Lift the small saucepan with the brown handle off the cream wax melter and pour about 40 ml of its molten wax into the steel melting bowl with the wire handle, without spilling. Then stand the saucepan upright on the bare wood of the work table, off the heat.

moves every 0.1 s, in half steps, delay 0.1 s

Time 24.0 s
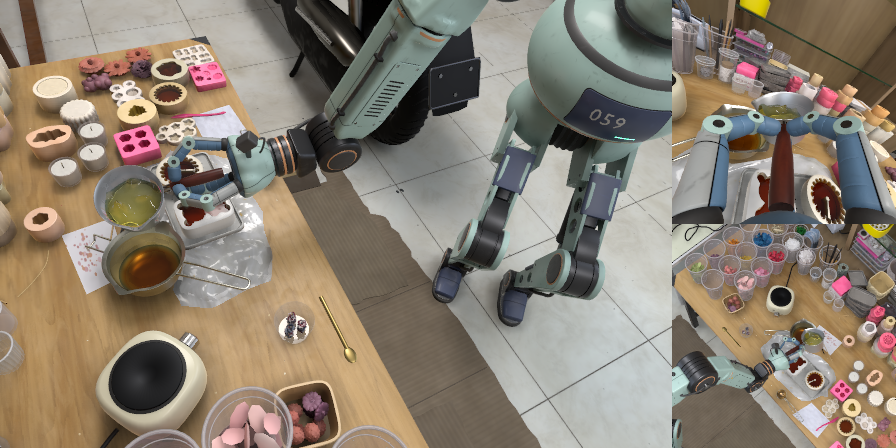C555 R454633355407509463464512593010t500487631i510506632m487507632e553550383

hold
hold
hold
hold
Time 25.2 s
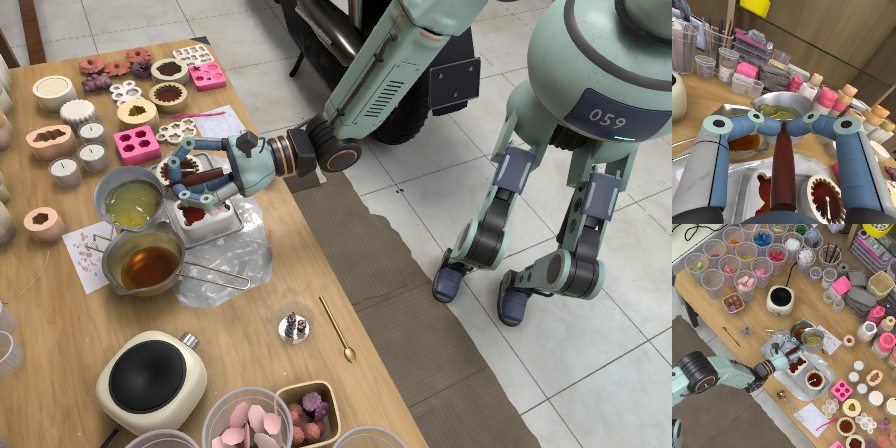C555 R454633355407509463464512593010t500488631i510506632m487508632e553550383

hold
hold
hold
hold
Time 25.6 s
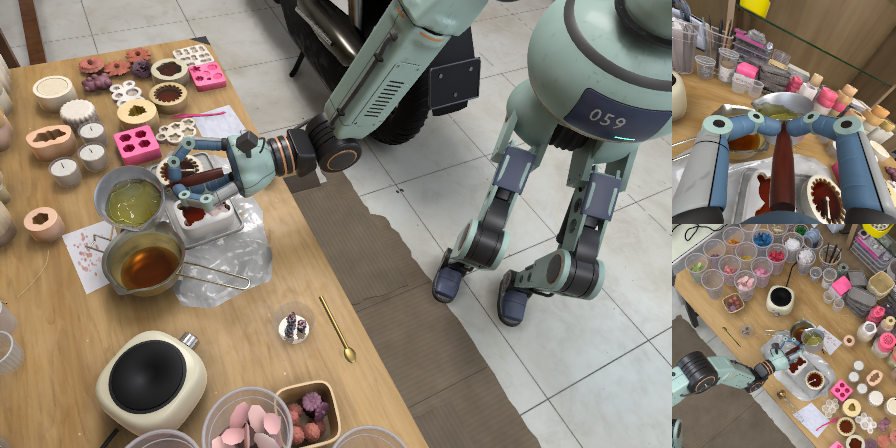C555 R454633355407509463464512593010t500487631i510506632m488508632e553550383

hold
hold
hold
hold
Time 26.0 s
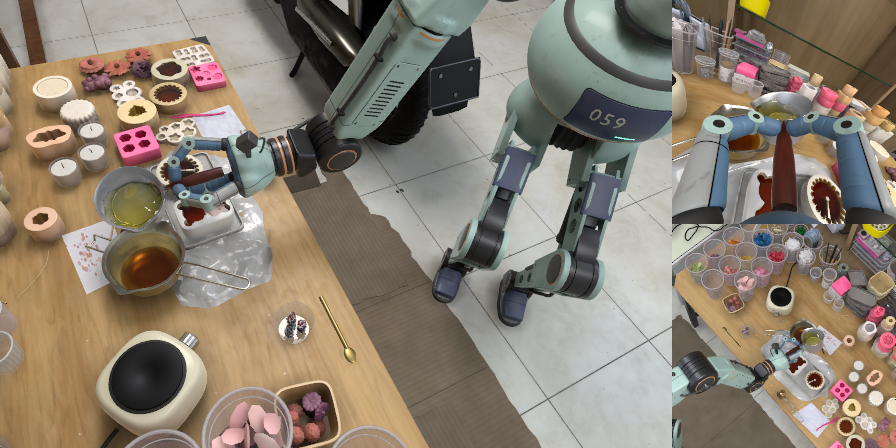C555 R454633355407509463464512593010t500487631i510506632m488508632e553550383

hold
hold
hold
hold
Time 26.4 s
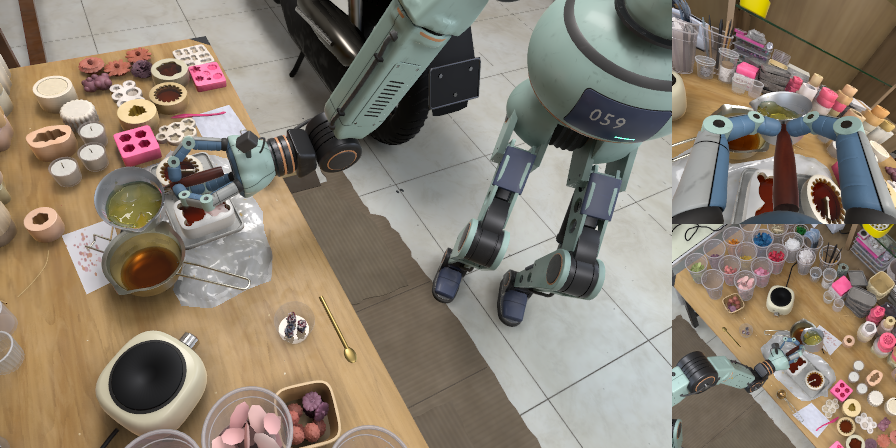C555 R454633355407509463464512593010t500488631i510506632m488508632e553550383

hold
hold
hold
hold
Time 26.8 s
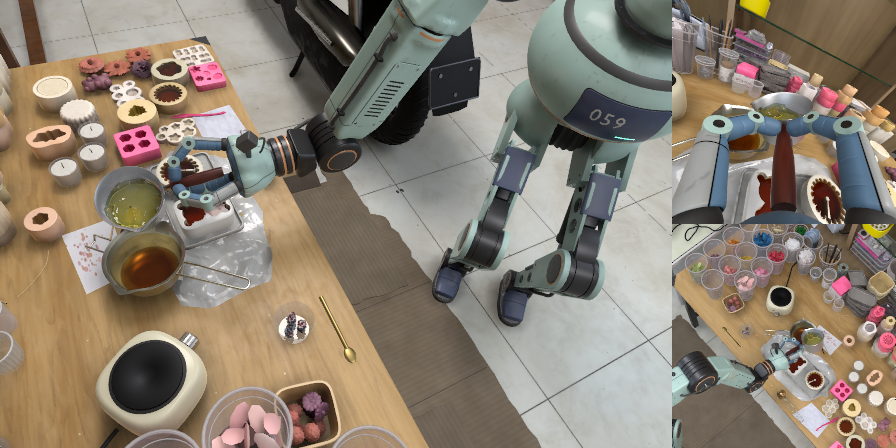C555 R454633355407509463464512593010t500488631i510506632m488508632e553550383

hold
hold
Ri478490479m523489481
hold
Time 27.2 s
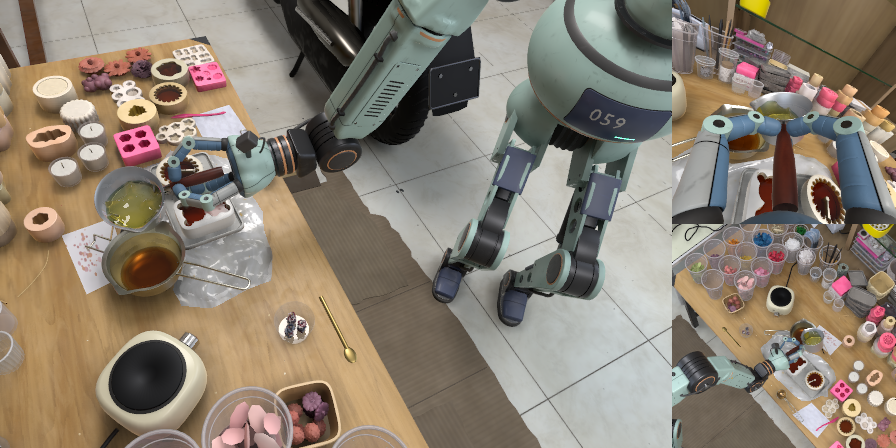C555 R454633355407509463464512593010t500487631i510506632m488508632e553550383

hold
hold
hold
hold
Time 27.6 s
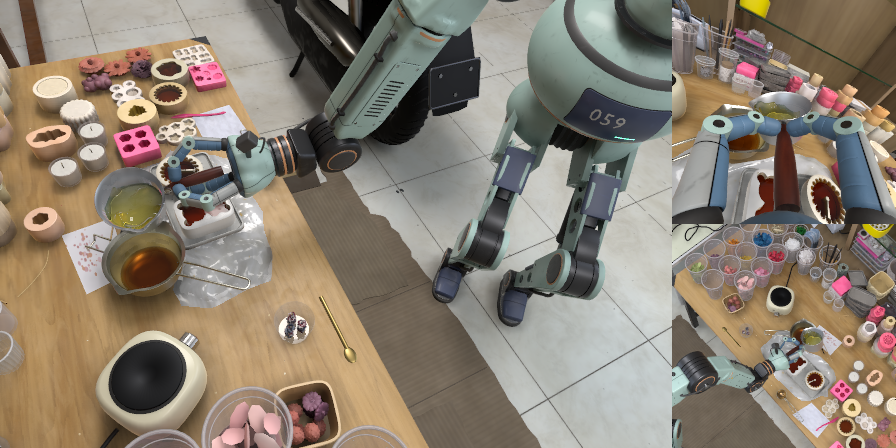C555 R454633355407509463464512593010t500488631i510506632m488508632e553550383

R500498500505502505500
R500496498512502508500
R500496498512502510500
R500494500510502510500
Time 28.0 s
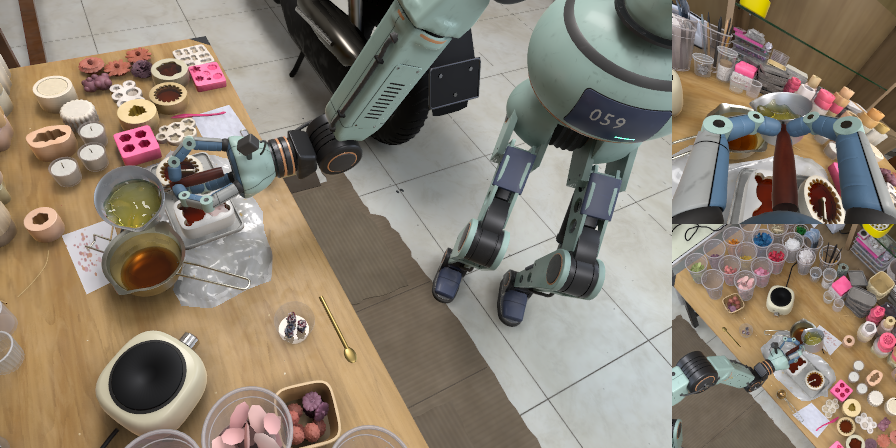C555 R454632355407508464465507593010t500487631i509506632m487508632e553551382

R500496500510504510500
R498496498510504510500
R499496496510502510500
R500496498510502508500
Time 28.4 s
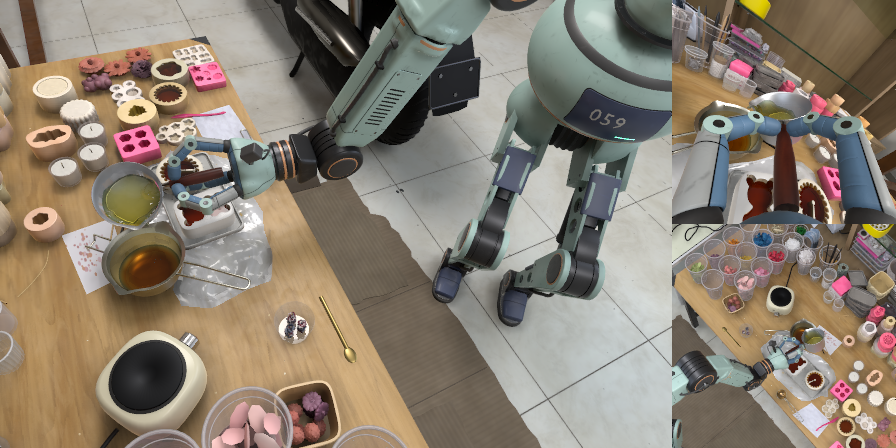C555 R453632355406504467467497594010t500487631i509506632m487508632e553553381

R500498498509502506500
R500498498509500504500
R502500498507500505500
R502500500507500503500t499511492i479490480
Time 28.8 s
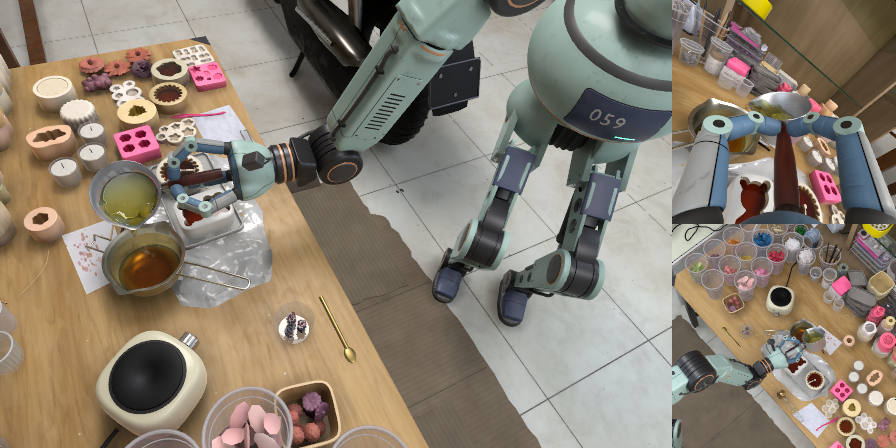C555 R453631354405502468468488594010t500487631i509507632m487508632e554553380

R500500498507500503500
R500498500
R500498500502500502500
R500498500
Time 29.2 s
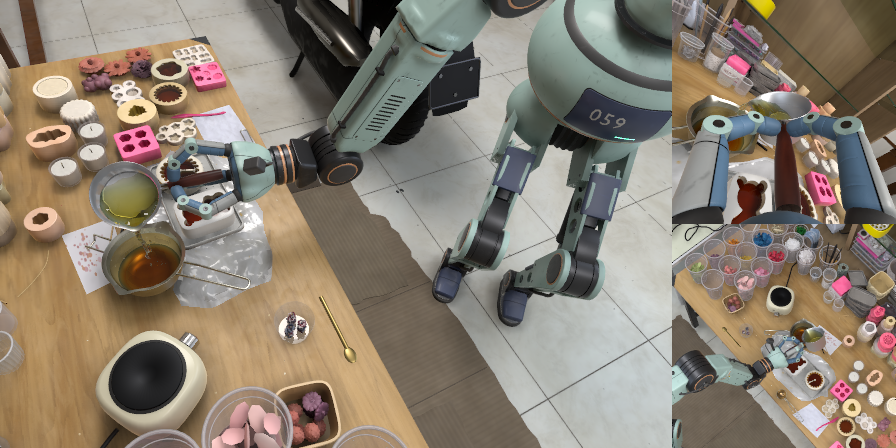C555 R454631354405501468468484593010t500487631i509507631m487508632e554554380

hold
hold
hold
hold
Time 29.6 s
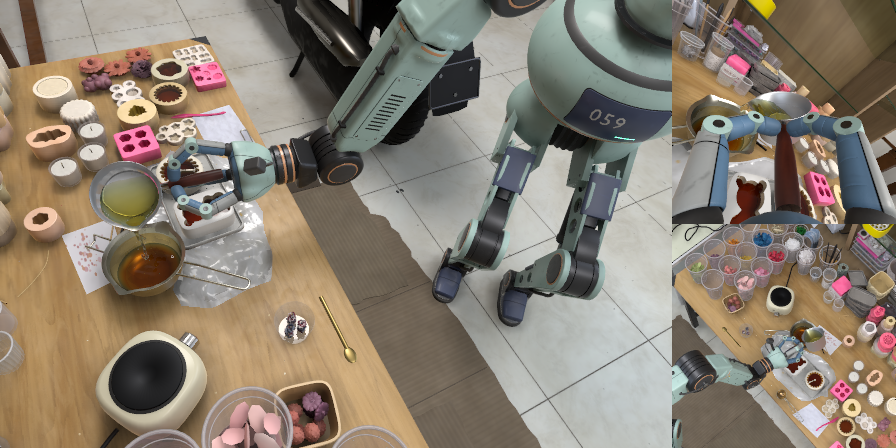C555 R454631354405501468468483593010t500487631i509507631m487508632e554554380

hold
hold
hold
hold
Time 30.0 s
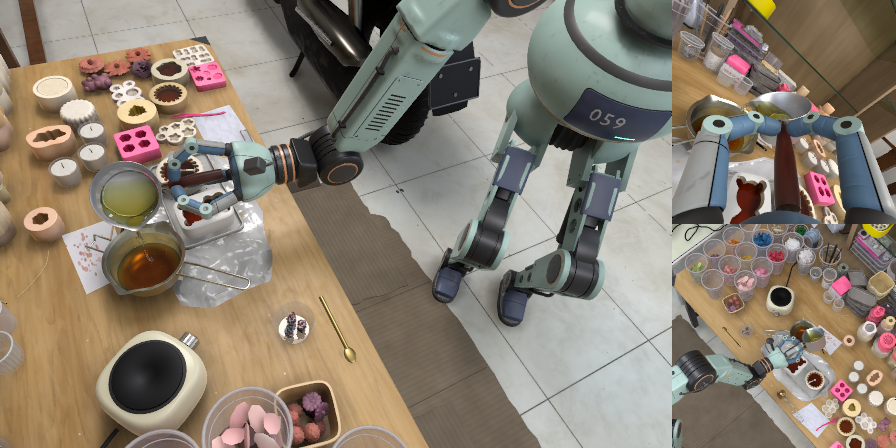C555 R454631354405501468468483593010t500487631i509507631m487508632e554554380

hold
hold
hold
hold
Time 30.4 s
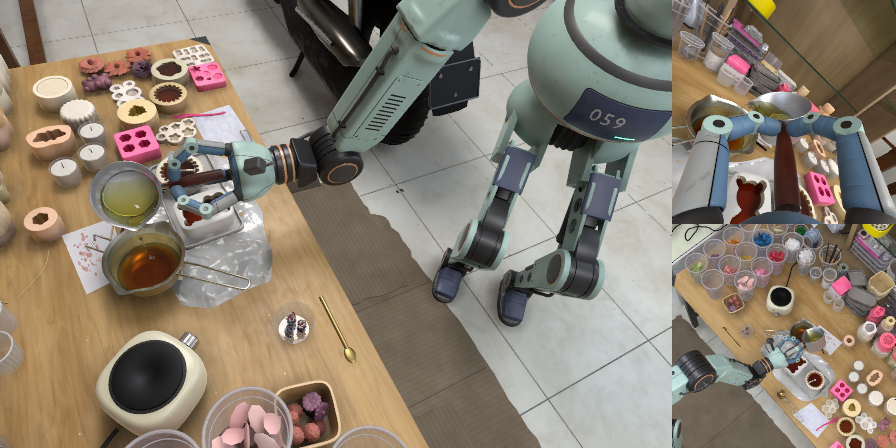C555 R454631354405501468468483593010t500487631i509507631m487508632e554554380

R500498500502500502500
hold
hold
hold
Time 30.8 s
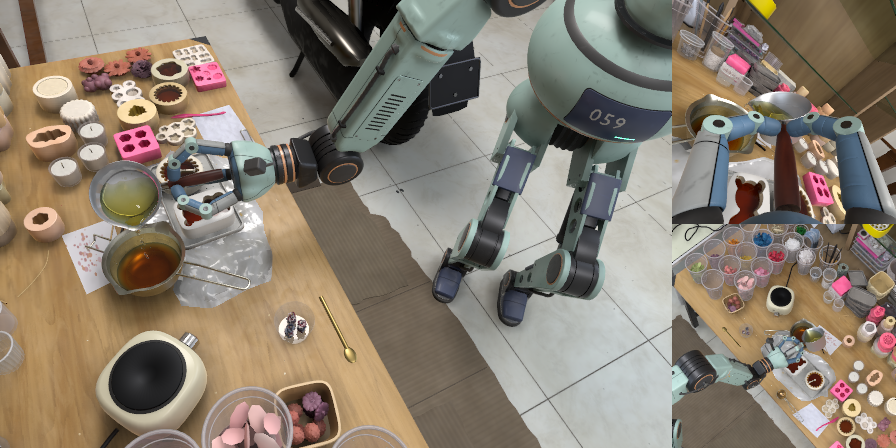C555 R454631354405501468468482593010t500487631i509507631m488508632e554554380

hold
hold
Rt499511492i479491481
hold
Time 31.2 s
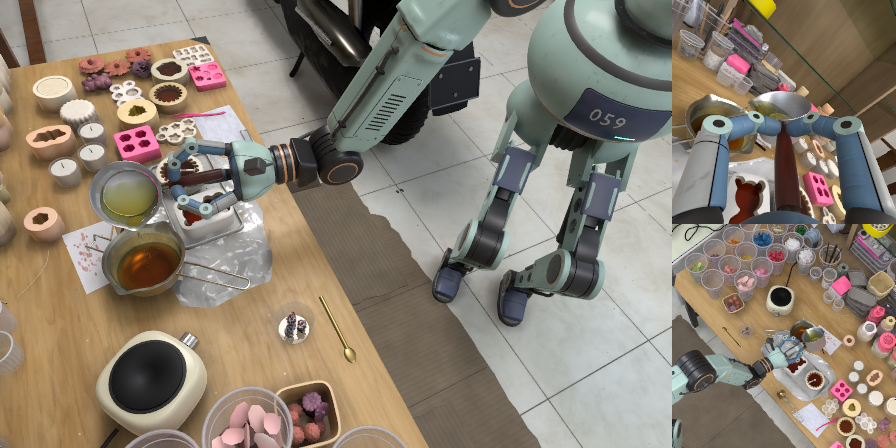C555 R454631354405501468468482593010t500487631i509507631m487508632e554554380

hold
R500498500496500499500
R500498502489500496500
R501496504480500494500
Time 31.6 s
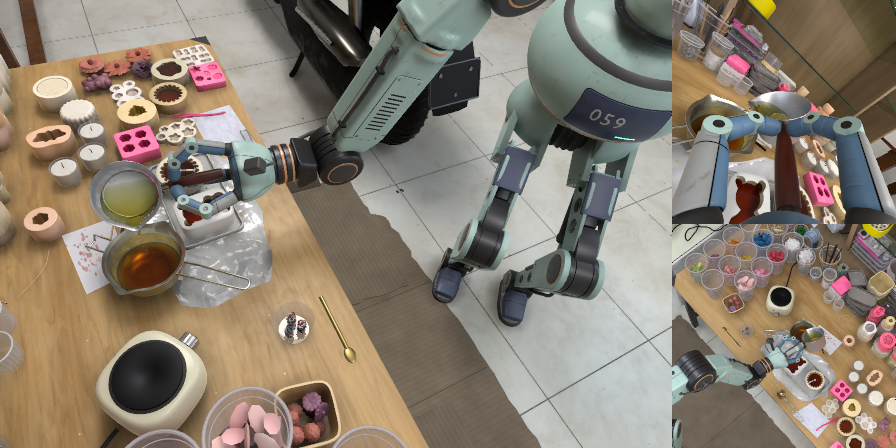C555 R454631354405501468468483593010t500487631i509507631m487508632e554553380

R501494504474500491500
R500494500471502489500
R504492497471502487500
R507492495471502487500
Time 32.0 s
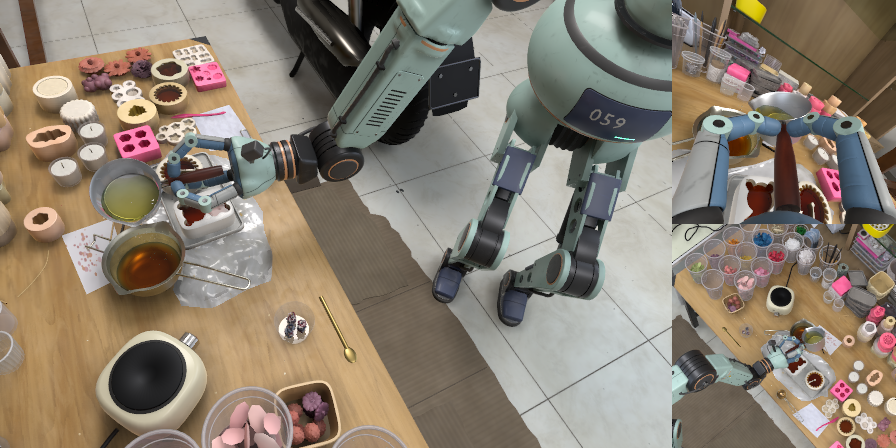C555 R454630355405502468468503595010t500487631i509507631m487508632e554552380

R510490490471504489500
R517486482469506490500
R525486473471508489500
R538488456476510492500
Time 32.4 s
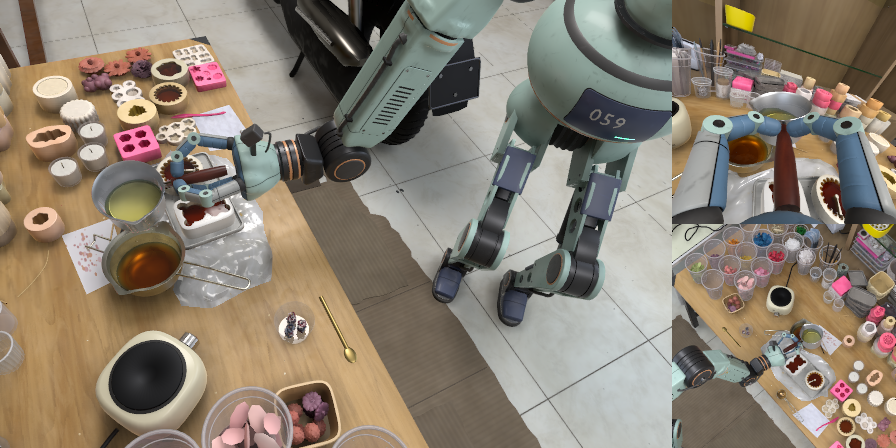C555 R456628352405504470473527592010t500487631i509507631m488508632e555547377

R550490442478512494500
R555494435485516495500t499511492i480490482
R555498435491516496500
R556500432493516497500
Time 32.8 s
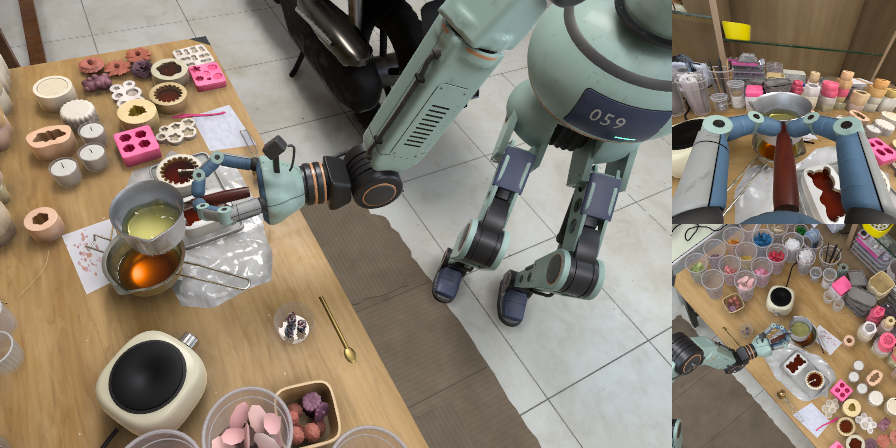C555 R466626341402506479483543589010t500488631i509507631m488508632e561543366

R556500432496516499500
R556500432496516499500
R555500435498516498500
R554502433498516498500
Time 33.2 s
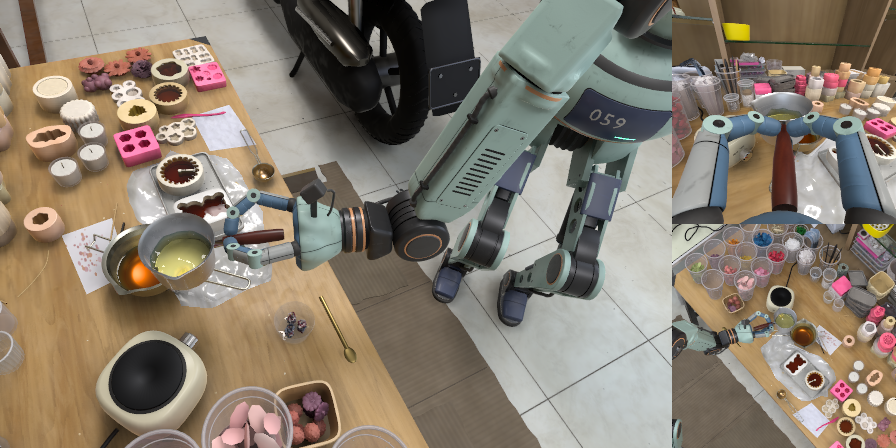C555 R479626327401507490495547588010t500488631i509507631m488508632e572542352

R554504433498516498500
R554506433500516498500
R551512435502516498500
R542526443501512494500
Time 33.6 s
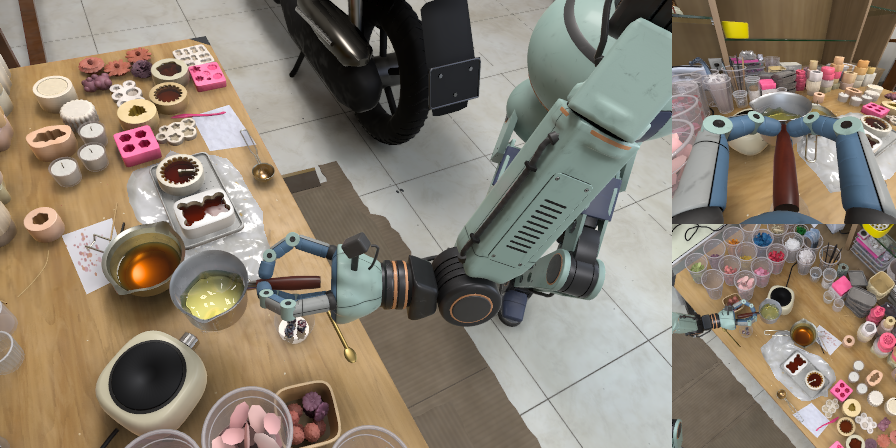C555 R491627312400509502506548588010t500487631i509507631m488508632e583546342

R532542455498508490500
R517550474499504492500
R506554489499500496500
R500550498500498498500
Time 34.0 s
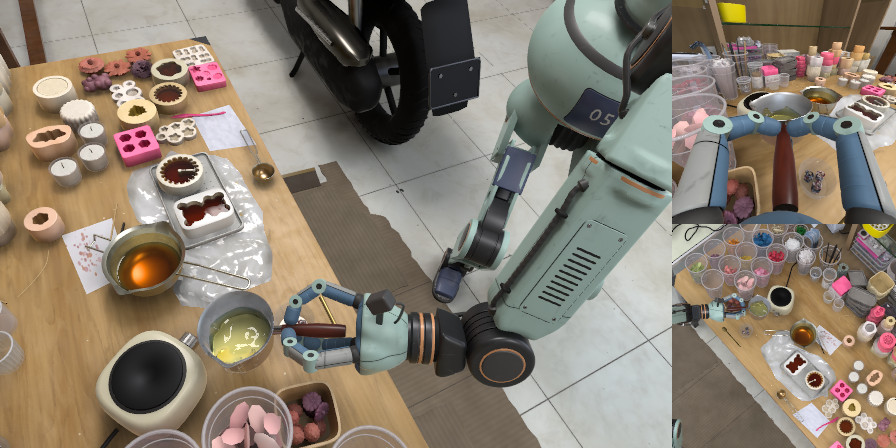C555 R498635303401514509515547587010t500488631i509507631m488508632e589556338

R498542500
R498536500
R500532502500500500500
R500528502
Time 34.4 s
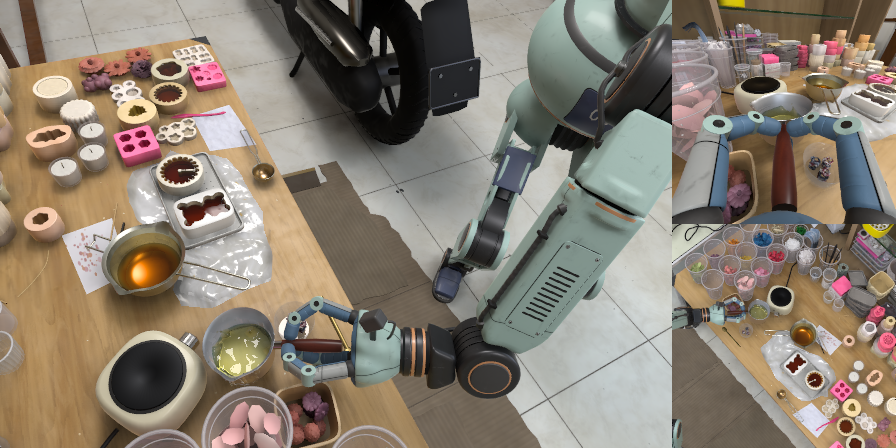C555 R498645302402515509515547587010t500487631i509507631m488508632e590566340

R500522500500500498500
R502514500500500492500
R504510499499498486500t499512491i480491483m523488480
R504508499499498482500
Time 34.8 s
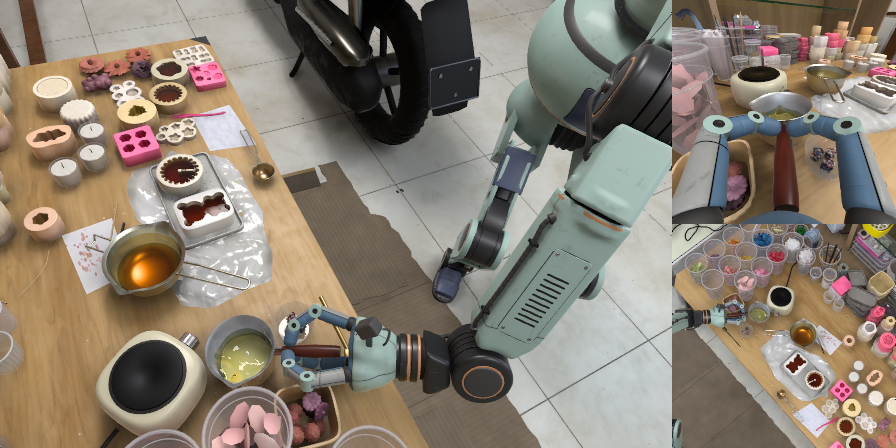C555 R498650302402518509517546587010t500488631i509507631m488508632e590571341

R506508501498500480500
R506508501501500482500
R504508499501500484500t499512491m523487478
R502506500499500486500
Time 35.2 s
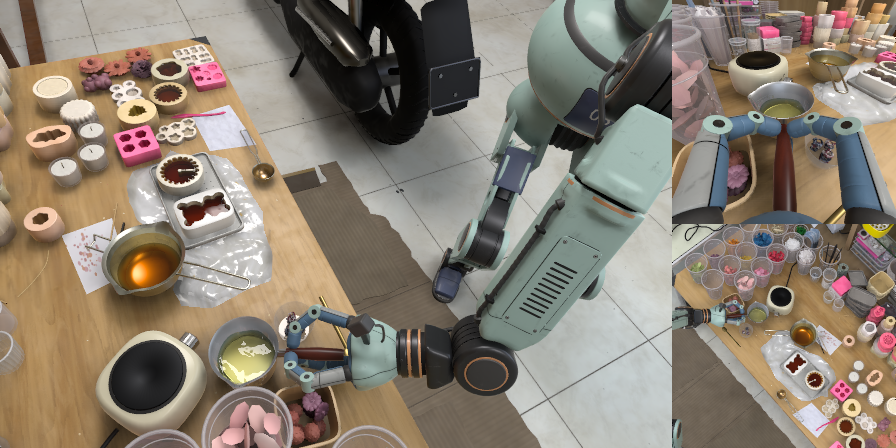C555 R499652302405531508522544587010t500488631i509507631m488508632e589564340

R502506500500500490500
Rt499511492i482490484m523488478
hold
hold
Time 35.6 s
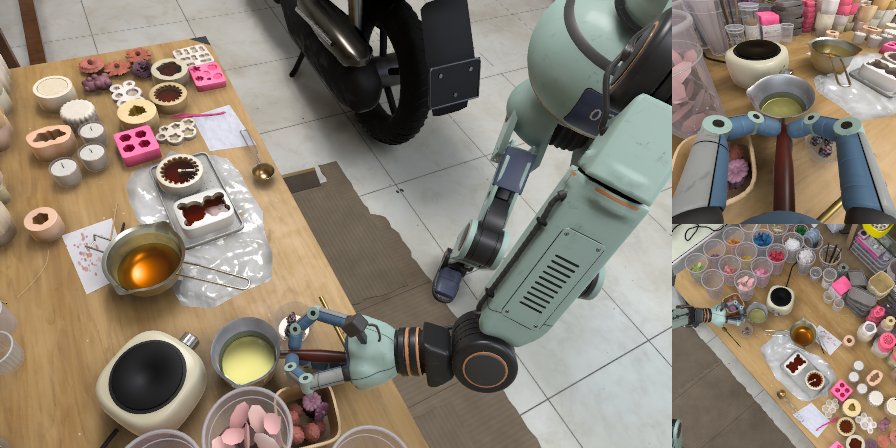C555 R500653302407537508525543587010t500488631i509507631m487508633e589561339

Rt499512492i482490485m524487477
hold
R500500500500500498500
hold
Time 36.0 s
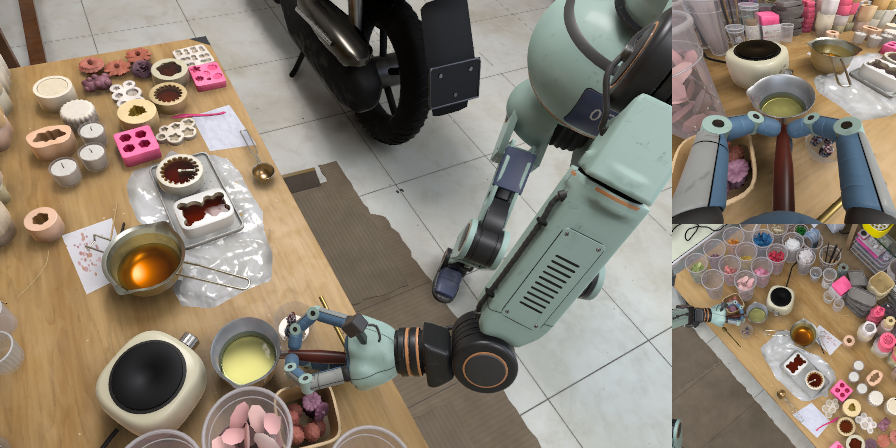C555 R500653302407537508525543587010t500487631i509507631m488508633e589561339

hold
hold
hold
hold
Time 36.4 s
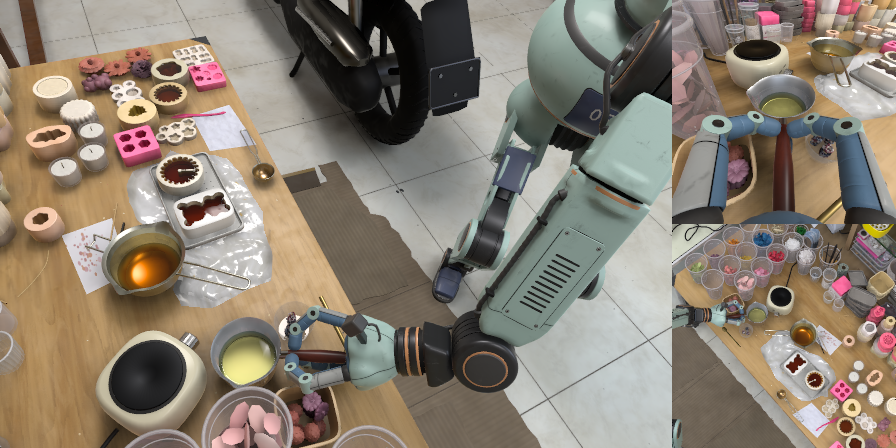C555 R500653302408537508525543587010t500487631i509507631m488508633e589561339

R500500500500500502500
R498498500501500504500
R498494500500500510500
R496492501501500516500
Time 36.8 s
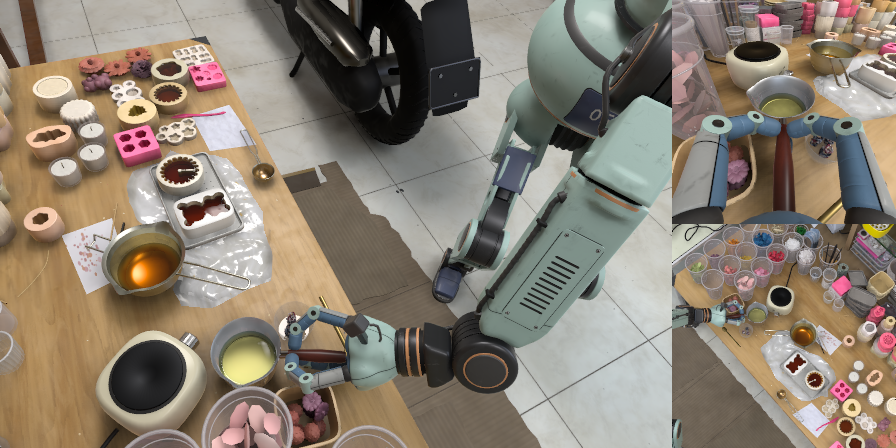C555 R499653302407535508524544587010t500487631i509507631m488508632e589562339

R496492501501500518500
R494490499499500518500
R494490501501500518500t499512492i483490486m522488479
R496484501501500516500
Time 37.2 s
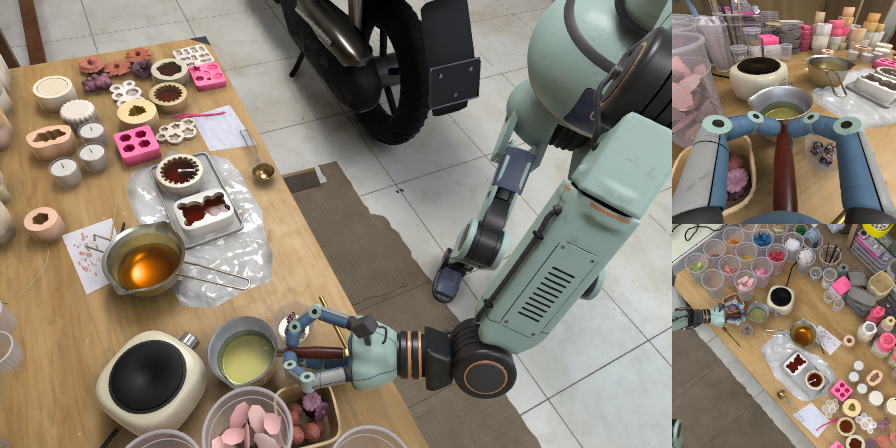C555 R498651302403523509519546587009t500487631i509507631m489508631e590568340

R498478500
R498470498
R500464500500500502500
R500460502
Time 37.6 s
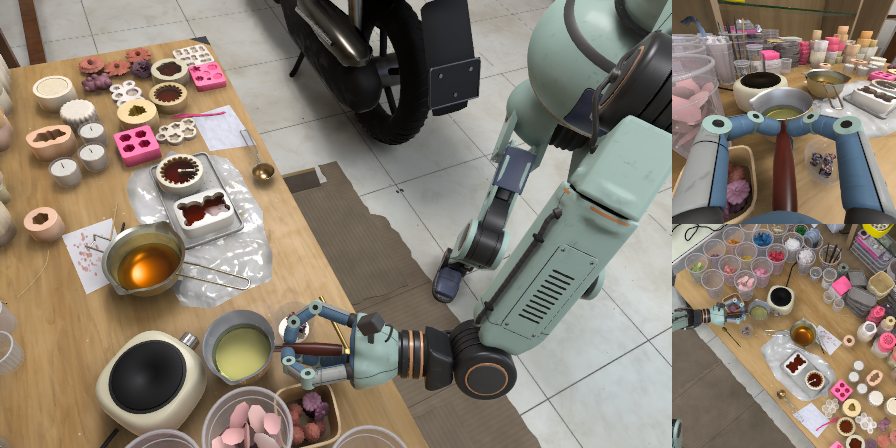C555 R498646302402516508515547587009t500487631i510506631m489508631e590567340

R500454500500502502500
R498448502501502504500
R496444509501500508500
R488444521500498510500
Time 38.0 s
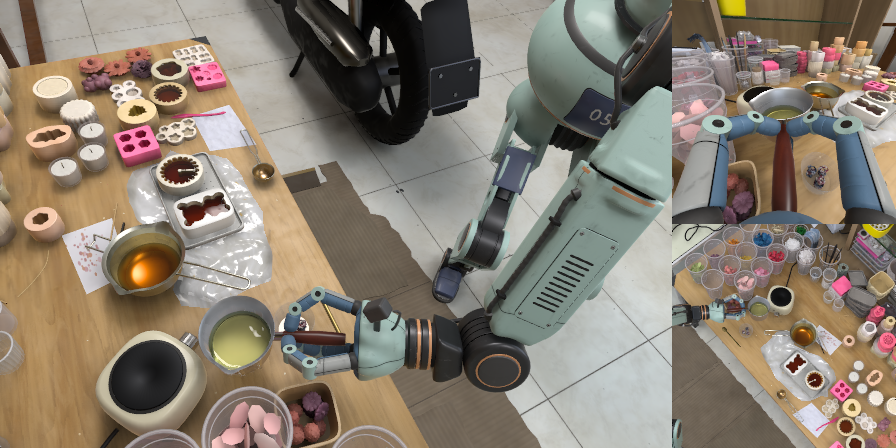C555 R498636303401515509515547587009t500487631i510506631m489508631e589556338

R473460538500494508500t499513491i482492486m521486479
R461478552501490506500
R454488558501488504500
R454496558501486504500
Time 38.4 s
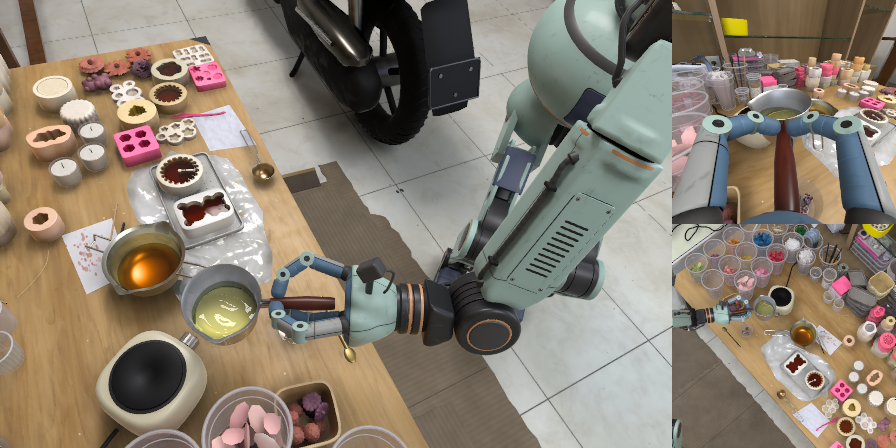C555 R492627310401509504508547588010t500487631i510506631m489508631e584547341

R454498558503486504500
R454498558505488503500t499513491m520487480
R452496558505488503500
R452498556507486503500
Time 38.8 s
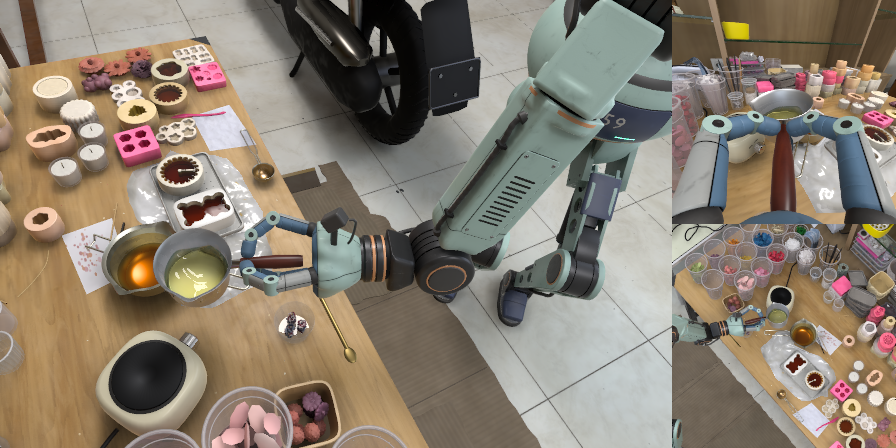C555 R482626323400507494498546589010t500487631i510506631m489508631e575544349

R454498556509486502500
R452498558511488504500
R452496556513488506500
R452496556513486506500
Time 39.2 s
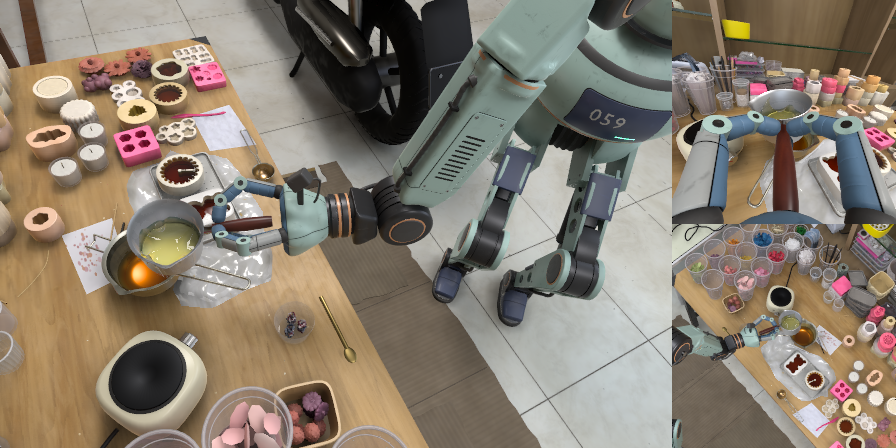C555 R473626333401506486489541591010t500487631i510506631m489508631e566543359

R452500556515486505500t499513490i482492486m520486480
R454504556518488507500
R457510551518488509500
R462514544520490508500
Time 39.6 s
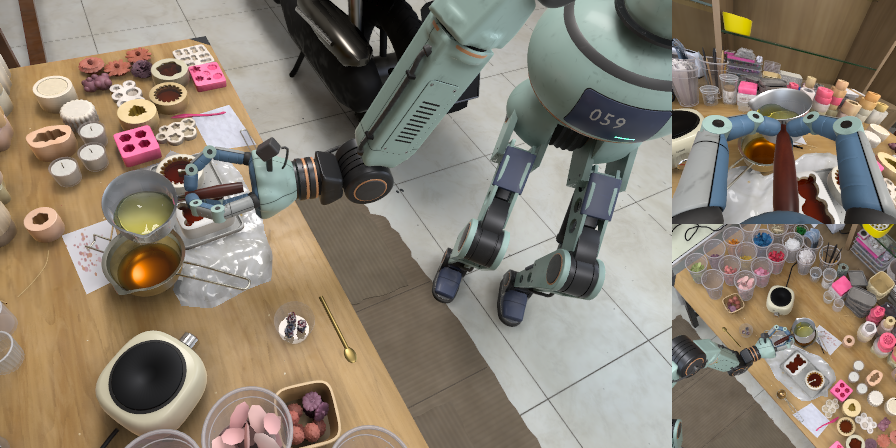C555 R460626347403504476478528593010t500487631i509506631m489508631e558545371

R471518532522492508500
R480516522522494508500t499513490m520487481
R488514512518496509500
R493510507516498507500
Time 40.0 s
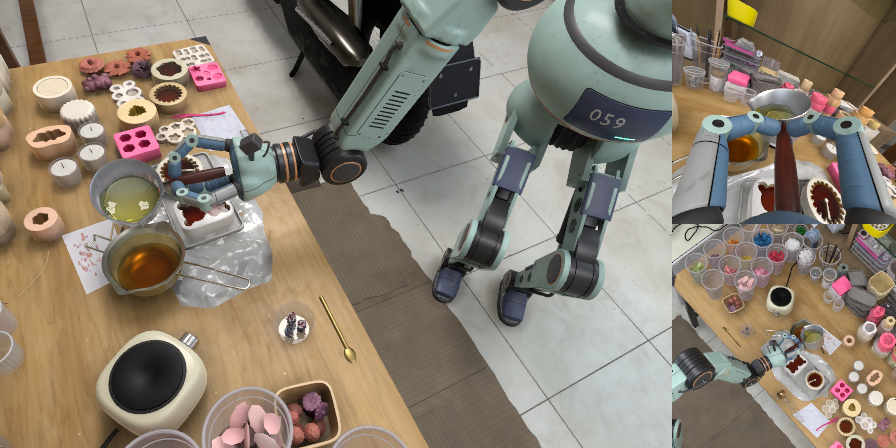C555 R454629354405502470470511595009t500487631i509506631m488508631e554551379

R496504503513498506500
R498502500511500504500
R500502500507500503500
R500500500504500501500
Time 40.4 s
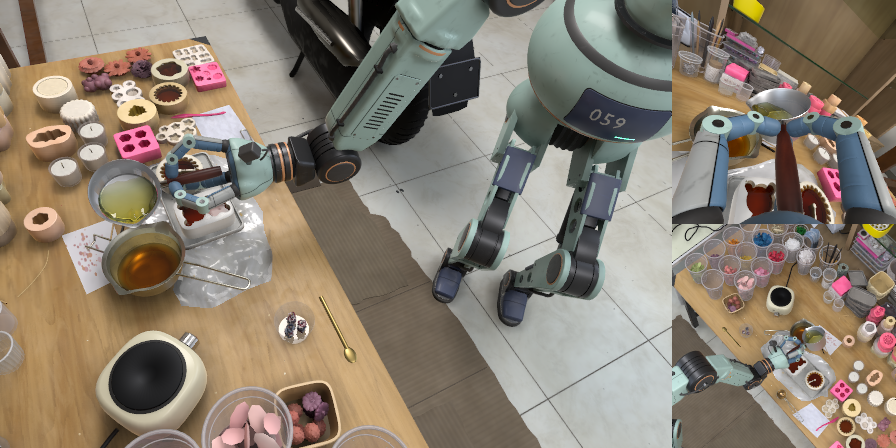C555 R453631355405502469469500595009t500487631i509507631m488508631e554554381

hold
hold
hold
hold
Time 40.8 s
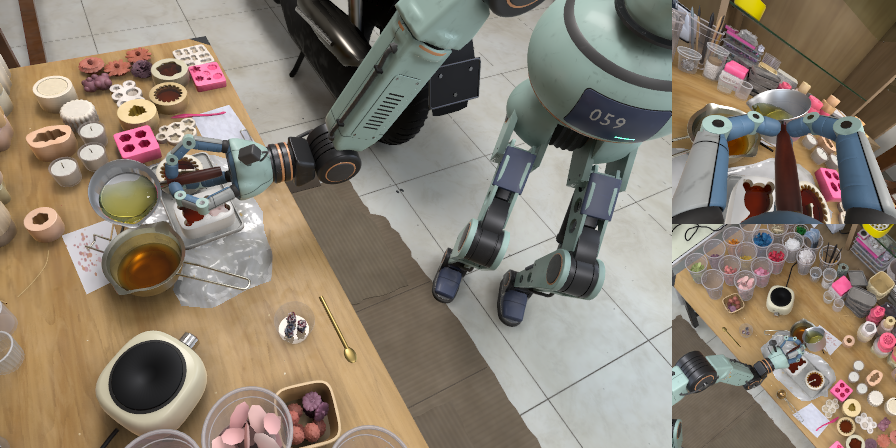C555 R453631355405502469469498595009t500487631i509507631m488508631e554554381

hold
R502500498505500503500
R502500498509502504500
R502500498511504504500
